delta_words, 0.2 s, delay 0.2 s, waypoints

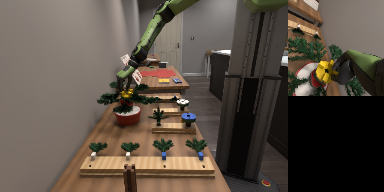R -125 256 874, -16 98 13, -77 -4 -64, 9, tips 16 33 124, 24 57 125, 7 57 125, -10 44 56. Base. Camera 1170, -2 32 95, 100 5 0

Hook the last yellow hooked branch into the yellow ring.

R up 1 near 1 open 5t500497500i500503500m500503500r500500500 B500500500
